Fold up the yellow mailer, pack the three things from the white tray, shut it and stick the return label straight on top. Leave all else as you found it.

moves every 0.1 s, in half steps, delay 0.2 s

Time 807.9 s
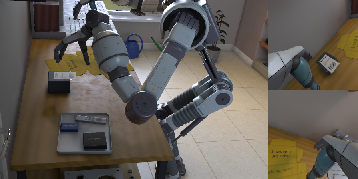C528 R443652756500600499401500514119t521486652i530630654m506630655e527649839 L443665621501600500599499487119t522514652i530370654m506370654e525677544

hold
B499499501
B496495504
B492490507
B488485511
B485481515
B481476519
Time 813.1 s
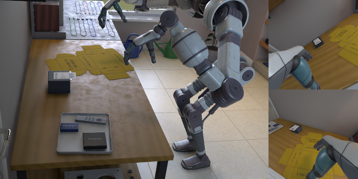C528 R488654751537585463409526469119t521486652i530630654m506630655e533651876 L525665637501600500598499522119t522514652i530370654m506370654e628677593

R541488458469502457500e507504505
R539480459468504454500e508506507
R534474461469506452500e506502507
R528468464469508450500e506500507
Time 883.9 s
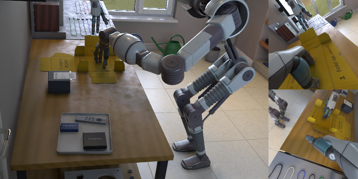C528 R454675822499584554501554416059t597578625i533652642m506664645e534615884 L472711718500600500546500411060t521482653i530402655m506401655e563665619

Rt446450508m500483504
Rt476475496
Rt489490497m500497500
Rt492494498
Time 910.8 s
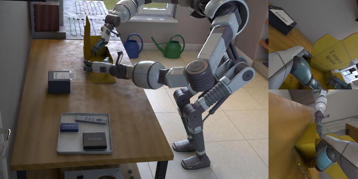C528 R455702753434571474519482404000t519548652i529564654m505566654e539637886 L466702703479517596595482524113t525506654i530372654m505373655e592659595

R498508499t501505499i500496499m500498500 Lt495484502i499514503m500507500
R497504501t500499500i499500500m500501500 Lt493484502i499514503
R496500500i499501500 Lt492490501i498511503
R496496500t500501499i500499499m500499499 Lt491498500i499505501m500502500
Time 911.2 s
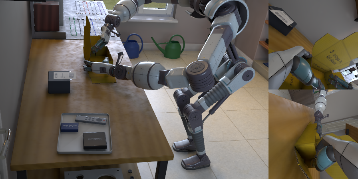C528 R455702753435571474519482403000t518546653i530564655m505567655e539637886 L466703702479518596596484524099t531497656i531378656m506377654e592660595

R496494499i500499499m500499499 Lt490503499i498502500m500500501
R498488499502502494500t500499499i500502499m500502499 Lt490506499i499501500m500499500
R498474499503506482500t501495500i499508500m500507500 Lt489507499i499499500m500498500
R500462500505508470500t501497500i500507500m500505500 Lt489504499i499500500m500500499
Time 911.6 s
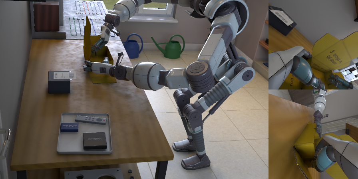C528 R455700753436572475518483403001t519545652i529565654m505569654e539636886 L466703702479518596596484524102t533499656i530378655m506376655e593660595

R500456500507510464500t502494501i500509500m500506500 Lt489502499
R498458499508510460500m501503500e475468482 Lt489501499m500501500
R498458499506510460500t501493501i501507500m501505500e473468479 Lt489502499
R497456509506512462500t501496501i500503501m501503501
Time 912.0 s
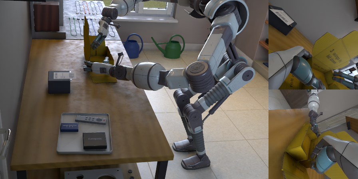C528 R456692754453586481508483402015t520540653i529575654m505575654e535631883 L466703702479518596596484524105t533502655i530376655m506376654e593660595

R487450540507516464500t501494500i500505500m500505500 Lt489503499i500501500
R477442573508520467500t501497500i500503500m500503500
R474442593507522469500t500494500i500506500m500506500e518466521 Lt489503499m500499500
R476452600509520471500t500498500i500502500m500502500e519468522
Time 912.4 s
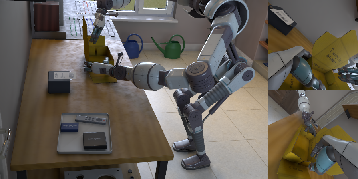C528 R455682761475596489494487401026t521534653i530580654m506580654e534625883 L466703702479518596596484524107t533504655i530375655m506377654e593660595

R475474608507520475500t500495500i500504500m500505500e523478524
R474492610508518479500t500497500m500502500e527490525
R475508614509518482500t500494500i500506500m500505500e524496522
R479526601508516484500t500497500i500503500m500502500e521498518 Lt489501499i500501500
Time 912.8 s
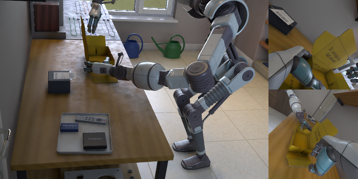C528 R451676783492600496479494402035t521529653i530585654m506585654e539621888 L466703702479518596596484524109t532505654i530375654m506376655e593660595

R486564567506510489500t500495500i500505500m500505500e510514508
R495586524500504496500t500496500i500504500m500505500e504524501
R505574481484502503500t500498500e511530506
R514536452471500509500e515528510 L502510501t489501500
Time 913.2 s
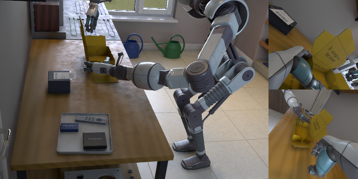C528 R448687798500600499471499404045t521524653i530590654m506590654e541623890 L466703702479518596596484524110t532505654i530375654m506376655e593660595

R517500438473494509500e509520505
R513480437478488509500
R508480439479484505500
R507490447480482503500
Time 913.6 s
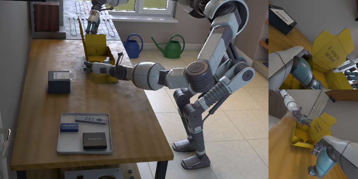C528 R451688786495598481475481405047t521524653i530591654m506592654e543627891 L466703702479518596596483524112t532507654i530374654m506376655e593660595

R505494451480482503500
R505494453482482502500
R503494452489482500500e474514473
R502494454496484500500
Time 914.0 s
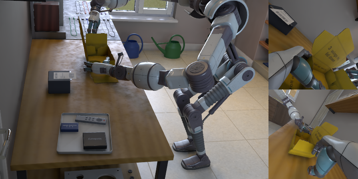C528 R452686775496594467488467406047t521524653i530592654m506592654e540633887 L466703702479518596596483524112t532507654i530374654m506376655e593660595

R502498473500490500500
hold
hold
hold
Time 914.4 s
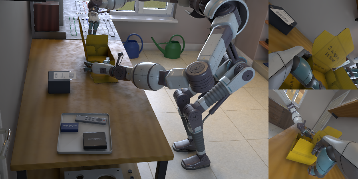C528 R453685769499594466495466406047t521524653i530592654m506592654e536634884 L466703702479518596596483524112t532508654i530374654m506376655e593660595

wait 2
R501500498m500500501
R501498498
hold
R500500500
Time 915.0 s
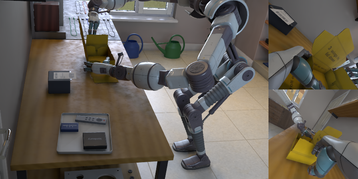C528 R453685769499594466495466406047t521524653i530592654m506592655e536633884 L466703702479518596596483524112t532507654i530374654m506376655e593660595

hold
Rm500501500
R499500485500494500500
R502496467500486500500
R505498446506484500500m500501499
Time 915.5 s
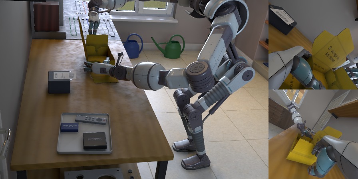C528 R453685769499594466496466406047t521524653i530592654m506591655e535634883 L466703703479518596596484524112t532507654i530374654m506376655e593660595

R508502437517488500500e457486456
R509510435527490502500e447470446
R507518441531490503500e447468442
R506528449533486504500i501505501
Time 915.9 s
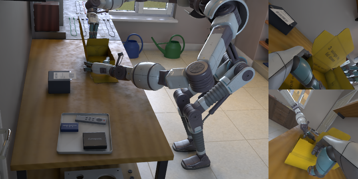C528 R455685758502597475505475403045t521524653i529588654m506592654e527632874 L466703702479518596596483524112t532508654i530374654m506376655e593660595

R503540458531484503500i501506501
R498546471523482502500i501506501
R497552486510482502500i500506501
R496556500500486500500m500501501
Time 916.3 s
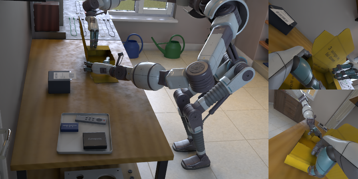C528 R456692749501600495517494402047t521524653i530592654m506591653e517629862 L466703702479517596596484524112t532507654i530374654m506376655e593660595

R496554511493492497500i499500500m500502502e504530500
R495540513491498497500i500495500m500502501e508522507
R498526512493500497500t501506499i500495499m500499500
R497518509496502499500
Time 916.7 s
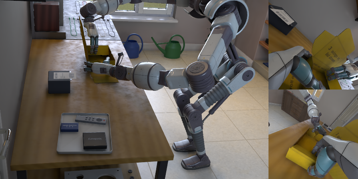C528 R455700750502600491523491403049t521524653i530594655m506594654e517634860 L467703702479518596596483524112t532508654i530375654m506376655e593660595

R497518507496502499500
R497518509496500499500
R497518509496500499500t500502500
R497518509
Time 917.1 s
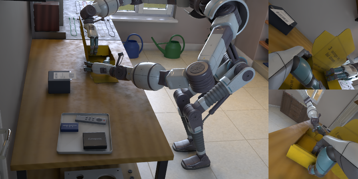C528 R455702750503599487523486404044t522528652i530592654m506594654e518636862 L467703702479518596596484524112t532507654i530375654m506376655e593660595

R497516509504502500500
R497516509i500496500
R497516509506500500500i500496500
R496516511506500500500
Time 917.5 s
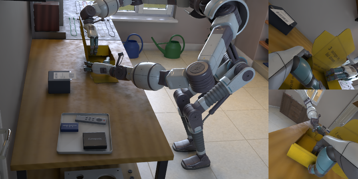C528 R455702751503599486523486404044t522530652i530593654m506595654e519637862 L467703702479517596596484524112t532507654i530375654m506376655e593660595

R496518511
R495518513508502501500
hold
R495518513509500499500
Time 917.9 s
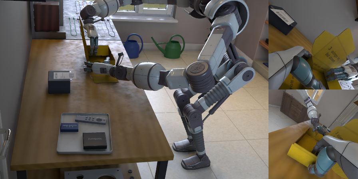C528 R455702751502599488523487403045t522530652i530595655m506596654e519636862 L467703702479517596596484524112t532507654i530375654m506376655e593660595

R495520513511500500500
hold
hold
hold
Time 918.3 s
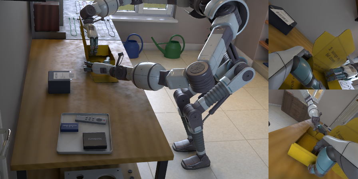C528 R455702752502600491523491403044t522530652i530594655m506596654e518635861 L467703702479518596596484524111t532507654i530375654m506376655e593661595

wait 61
R497514509499502497500
R496514511494502498500
R496512511493500497500
R496508511493500497500 Lt489501500
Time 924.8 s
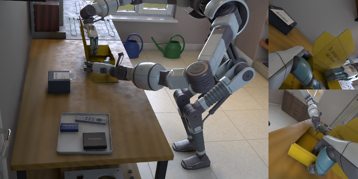C528 R455702752503599489523489403044t522530652i530594655m506595654e519636862 L467703702479517596596484524111t532507654i530375654m506376655e593661595

Lt489500500
R497508507498502499500 Lt489500500
hold
hold
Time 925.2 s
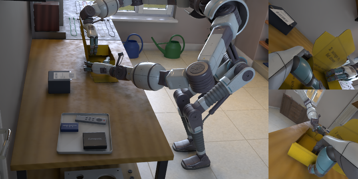C528 R454702753504599484523484404044t522530652i530594655m506595654e520638863 L467703703479518596596484524114t532510653i530376654m506376655e593661595

hold
hold
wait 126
L499504502503500493500m500499500
L497496501506500479500t489500500i500499501
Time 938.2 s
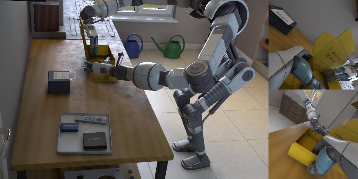C528 R454702753504599484522483404043t522530652i530594655m506594654e520638863 L467703702479518596596484524113t532509654i530376654m506376655e593661595

L496488500506500472500t491504499i500496500m500495500
Rt500502500i500497500m500497500 L498486495505500474500t496505498i500495499m500494500
Rm500498500 L508490467504500484500t498504499
R499504504 L518496440500500494500m500498500
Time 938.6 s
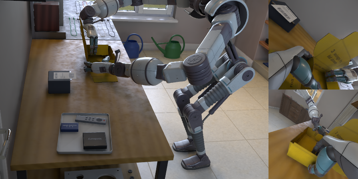C528 R454703753504599484522483404041t522530652i530591654m506592654e520638863 L466701703482516597591466523119t522512653i530372654m506372655e586646593

L530508432
L537516447497500501500
Rt500503500i500496500m500497500 L531516475494500511500
L518508498489500519500
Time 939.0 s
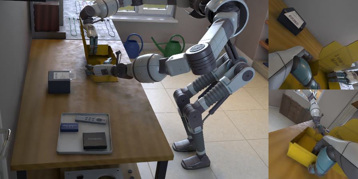C528 R454703753504599484522483404041t522530653i530591655m506592654e520638863 L472702691481517597590464524119t521514652i530372654m506370655e590635588

L510504508487500523500
L506502507487500523500
L506504507486498525500
L506502507486498525500
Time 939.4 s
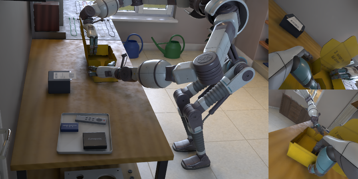C528 R454703753504599484522484404040t522530653i530590655m506591655e520638863 L474703691479522595594479526119t521514652i530372654m506370655e600649587

Rt500503499 L506504502492498516500
hold
hold
Rt500504499 L497502501500500500500
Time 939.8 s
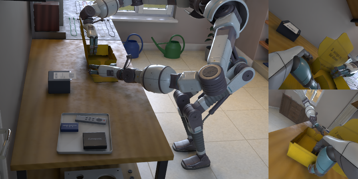C528 R454703753504599484522484404039t522530653i530590655m506591655e520638863 L475704691475526593596492528119t521514652i530372654m506370655e607661589

hold
Ri499497499 L500500500t500503499i500494497m500498499
Lt500513494i500483491m500491494
Rt500504499i500496499 Lt498522488i500474483m500480487
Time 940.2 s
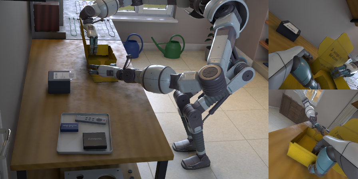C528 R454703753504599484522484404039t522531652i530590655m506591655e520638863 L475704691475526593596492528119t521514652i530372654m506369654e606661589

Rt501507499i500495499m500496499 Lt499525482i500473480m500479484
Ri500494499 Lt498518484i500481483m500480483
Rt501508499i500493499 Lt498510489i500490489m500487488
Rt501509499m500496499 Lt501505495
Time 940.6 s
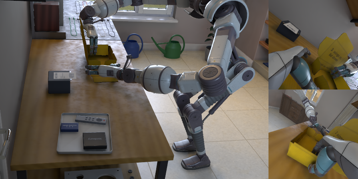C528 R454703753504599484522484404038t522531652i530590654m506590654e520638863 L475704691475526593596492528119t520540635i530344635m506347638e607661589

Ri500492499m500495499 Lt502502498
Rt501511498 L499502504
Rt501512497i499490498m500494498 L495504524501506503500
L492508550500512504500
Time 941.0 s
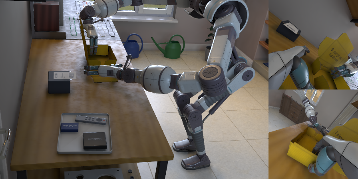C528 R454703753504599484522484404036t522532653i530589655m506590654e520638863 L475704692475526593596492528119t521544630i530340631m506340631e607661590

Rt501514497i500490498m500494499 L488510566500516504500
L489512569500518504500
Rt502515497i500489498m500493499 L489506553501512503500
Rt502516496i499488497 L492502540t500499501i500502502m500501502
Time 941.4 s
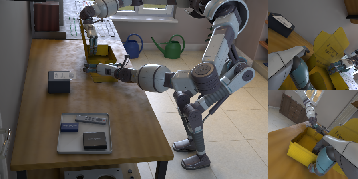C528 R454703753504599484522484404035t522533652i530588654m506589654e520638863 L474706703484525596598495518119t521544630i530340631m506340631e595659593

Rt502517495i499487497m500492498 L496502522i500502501m500501500
Rt502519495 Lt500495504i500504503m500502501
L501500503t500496503i500502501m500501500
Rt502521494i500487497 L504500501t500496503i500502501
